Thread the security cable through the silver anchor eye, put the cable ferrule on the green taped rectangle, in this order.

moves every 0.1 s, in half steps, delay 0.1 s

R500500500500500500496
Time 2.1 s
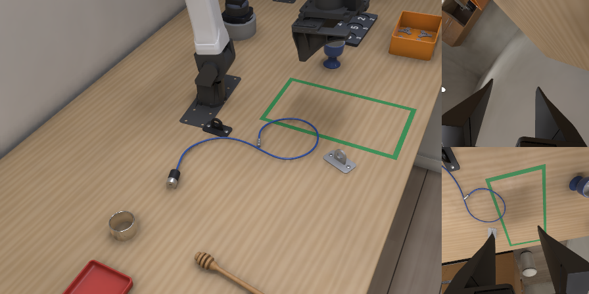C543 R529619443499600499541501591075 L609629567590518459527551581075

R497504497498490501500
R489512493491474502493
R481522487487454503500
R473530483482436506493
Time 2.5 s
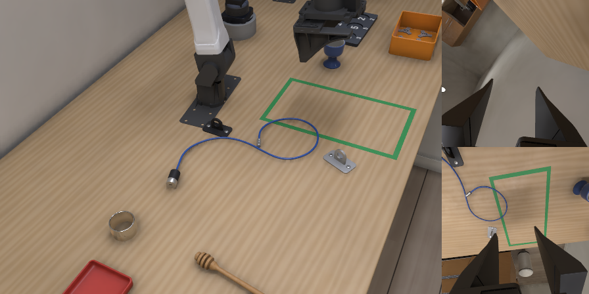C543 R528621442498600496531505595064 L609629567590518459527551581075

R470534478479426511500
R466536477478422515493
R466536477476420521500
R465534477477422525492
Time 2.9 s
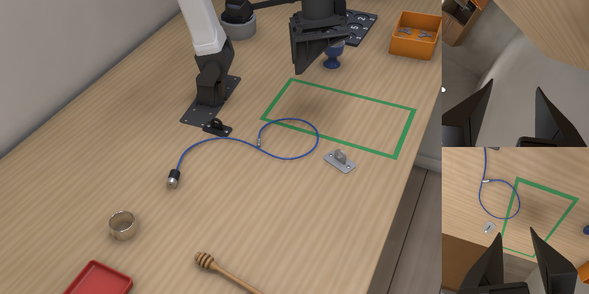C543 R522628438496598481483518597050 L609629567590518459527551581075

R466534477478424530500
R464534479481426534493
R464536479482426541500
R464536479485430546493
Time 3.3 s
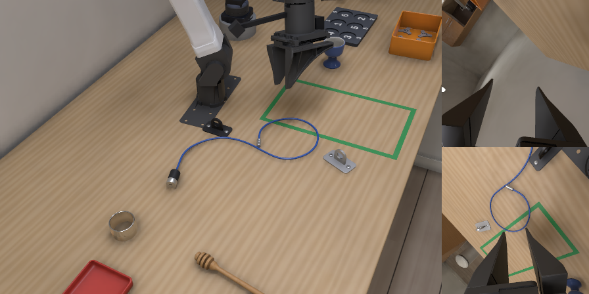C543 R516634434491593465434521572035 L609629567590518459527551581075

R464540481488434549500
R466540481492438549496
R469540484493448546500
R473540485496458540500
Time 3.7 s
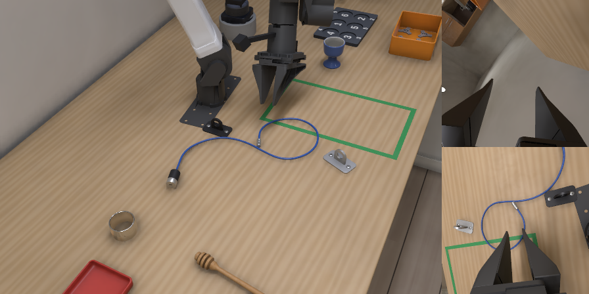C543 R510642430481585452407500536024 L609629567590518459527551581075

R479542486499474529500
R486540488
R494530492
R495516495500498500500
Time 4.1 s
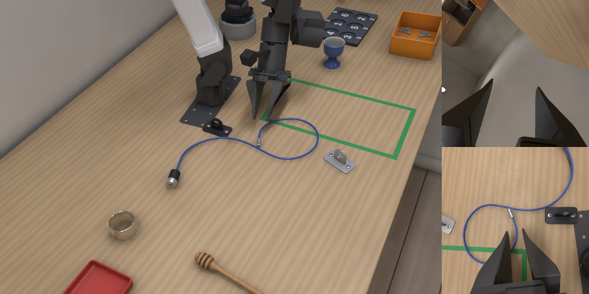C543 R507649427475582448404485522024 L609629567590518459527551581075

hold
hold
R500502498500500502497
R499512496498498501497
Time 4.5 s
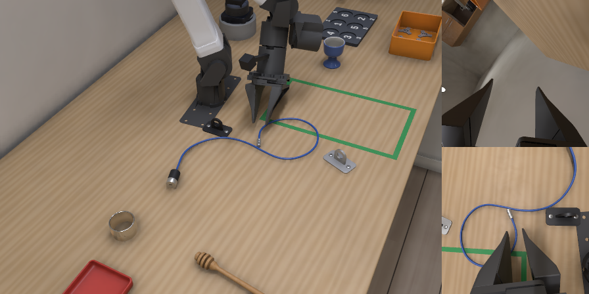C543 R506650427476582448403485522024 L609629567590518459527551581075

R498524491498494501500
R498530493
R499528496
R499522498
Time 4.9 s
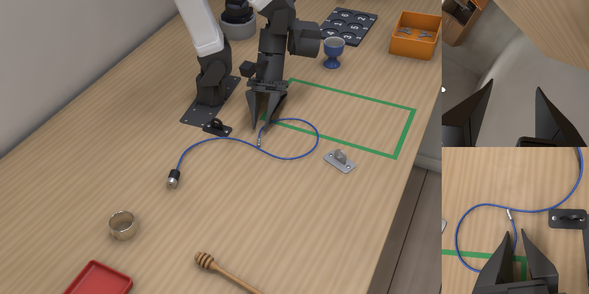C543 R506654426477581447403485520021 L609629567590518459527551581075

R499516498
R499520498
R497524497500500502479
R496526499502500500500
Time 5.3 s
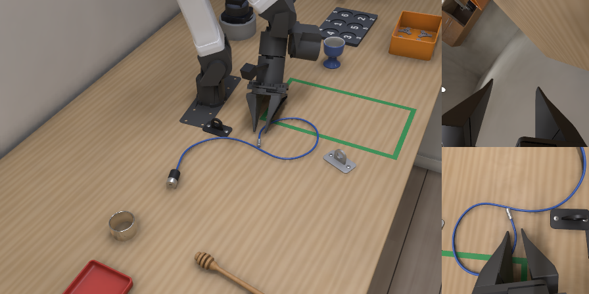C543 R507655426477581446403485519017 L609629567590518459527551581075

hold
hold
hold
hold
R487502503507516504500
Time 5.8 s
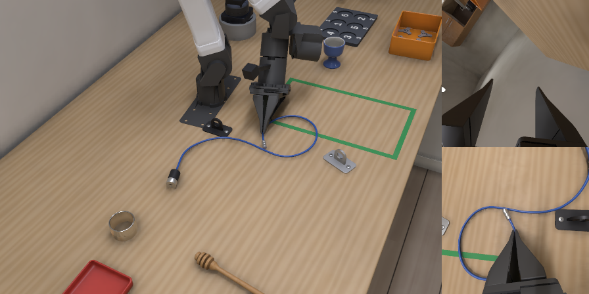C543 R508655425478580444403486519002 L609629567590518459527551581075

R488482499508532502500
R489476493506556501500
R501476488501572496500
R507484481501580494500
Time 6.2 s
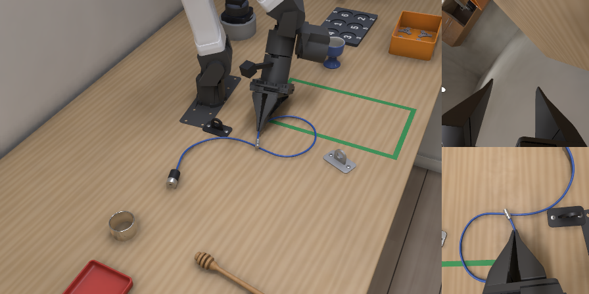C543 R506653425469581449406484531002 L609629567590518459527551581075

R504488476504584493500
R502492476504584491500
R502494474505584489500
R504498474506582485500
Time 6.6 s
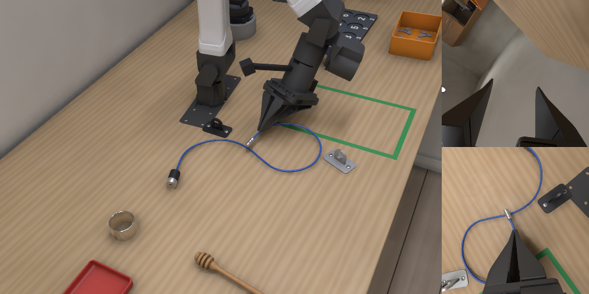C543 R507649422450583476440486579002 L609629567590518459527551581075

R505500472506584483500
R507502473505584481500
R507504473501584480500
R508504475499582481500
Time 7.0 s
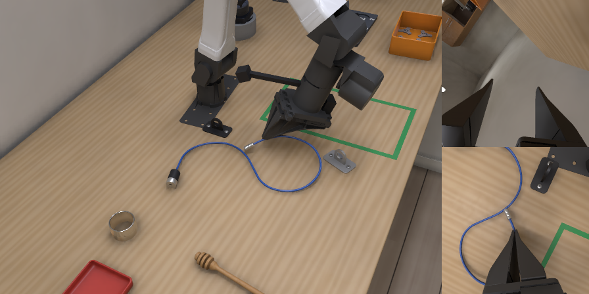C543 R507649418452588503482487598002 L609629567590518459527551581075

R510504478498584483500
R512504478498584485500
R512504478497584487500
R515504479496586491500
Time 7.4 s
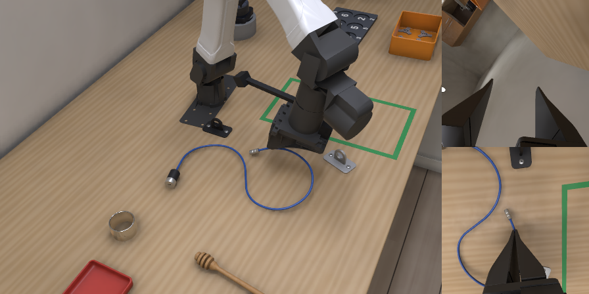C543 R510650413475594525541487590002 L609629567590518459527551581075

R520504478499586496500
R524504479502586499500
R528506480506586500500
R530506481511586499500
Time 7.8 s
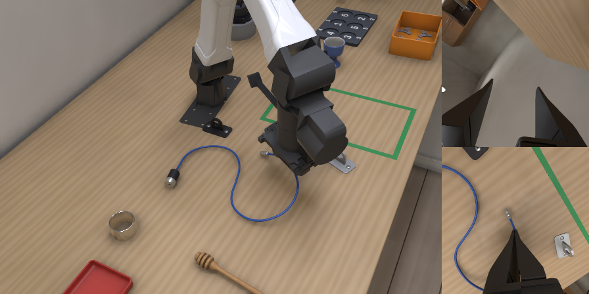C543 R513650409495595532582486555002 L609629567590518459527551581075

R532506479515584498500
R534506480518584494500
R537506482521584491500
R539506485520584486500
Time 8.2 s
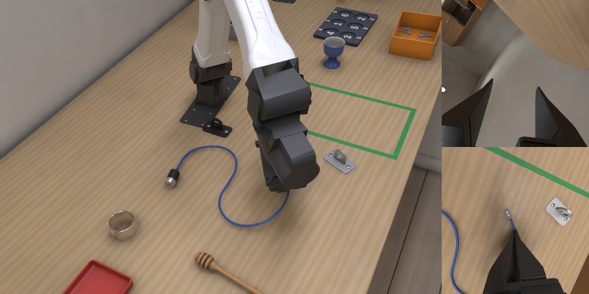C543 R519652406516592536598482503002 L609629567590518459527551581075

R538510489520584484500
R537514493515584483500
R534510494507584481500
R532508496498578483500
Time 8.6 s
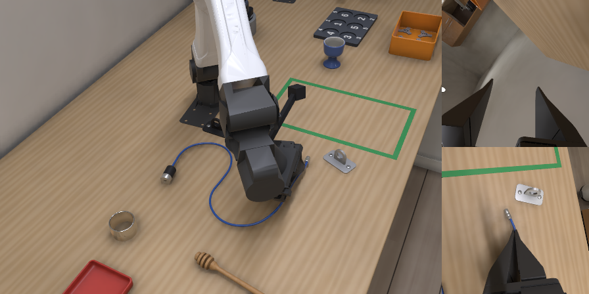C543 R527654402543586528583475450002 L609629567590518459527551581075

R526506496495568486500
R522506501496552491500
R519502507498536493500
R514500510501518496500
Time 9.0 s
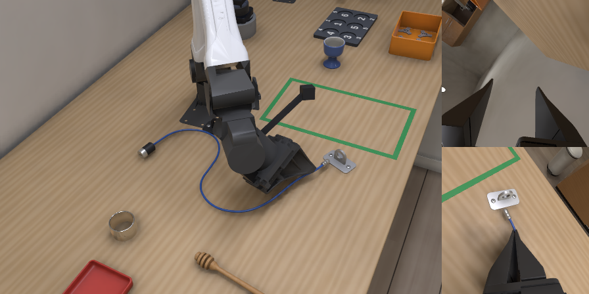C543 R532657401557582501551466421002 L609629567590518459527551581075

hold
hold
hold
R508498508500500500500
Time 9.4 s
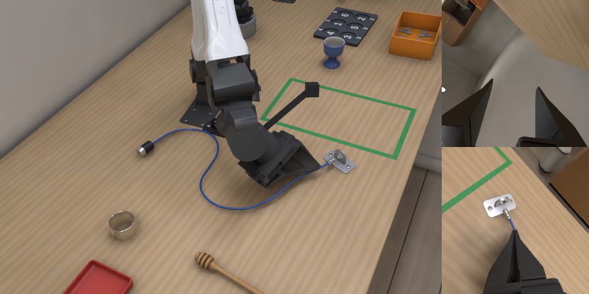C543 R534657401558582497544465417002 L609629567590518459527551581075

R516498510
R517500513500500502500
R516500512
R514500512
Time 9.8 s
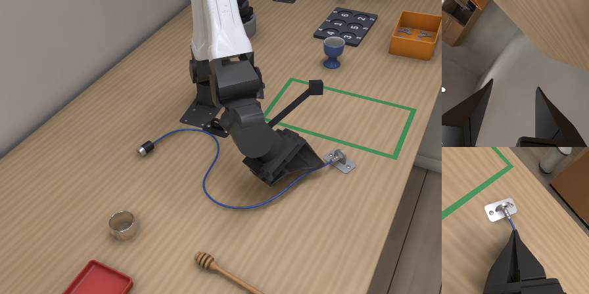C543 R536657402557582497545465418002 L609629567590518459527551581075

R517500515
R520502517498502500500
R523502522
R521506522500502502500
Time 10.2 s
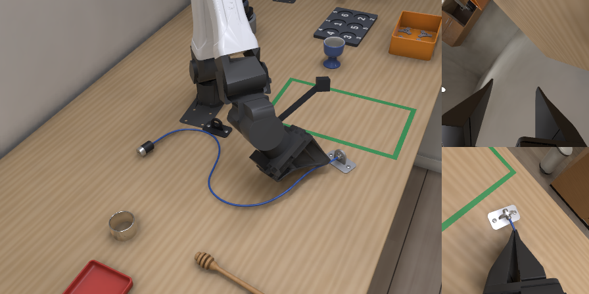C543 R539657405557582496545465418002 L609629567590518459527551581075

R518506517
R512506511
hold
hold
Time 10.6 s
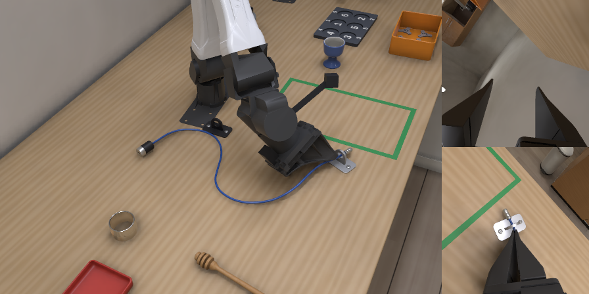C543 R542659408556583496545465418002 L609629567590518459527551581075

hold
R500498500498500500513
hold
hold
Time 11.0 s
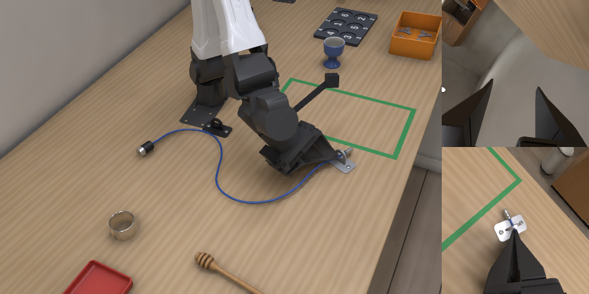C543 R542659408556583496545465418005 L609629567590518459527551581075

R499498504
R499496504500500502503
R498484501494494507500
R493472502488486516500
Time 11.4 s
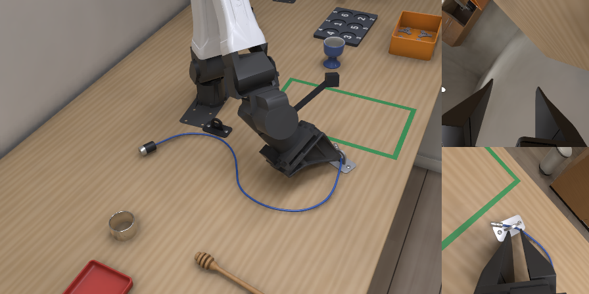C543 R543658408556582495545464418018 L609629567590518459527551581075

R493462504471470532500
R495464511457454547500
R498472518445436563500
R499480520443428570503
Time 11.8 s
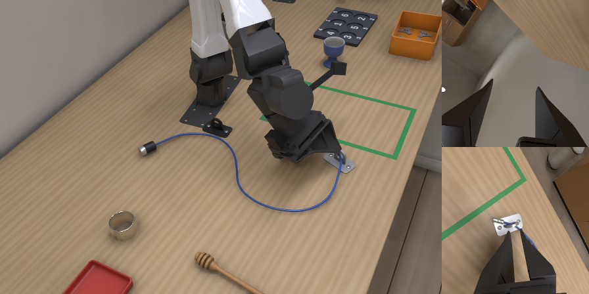C543 R541653409541591490565463434018 L609629567590518459527551581075

R502486517449428572500
R505486514456434567500
R506492508465444559500
R506496508473454549503
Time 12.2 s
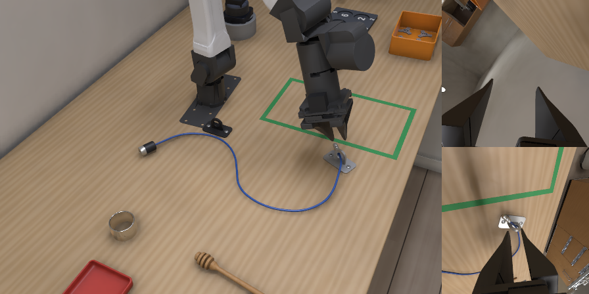C543 R541650412506595470598488482021 L609629567590518459527551581075

R507498504481468536500
R506498501487478526500
R504500499492488515500
hold
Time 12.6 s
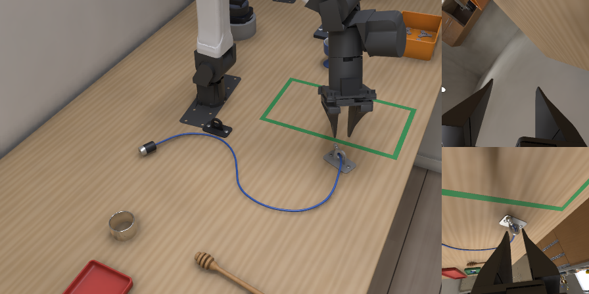C543 R542650414490590457599514506024 L609629567590518459527551581075

hold
hold
R501506502501494488500
R501512504504488474500
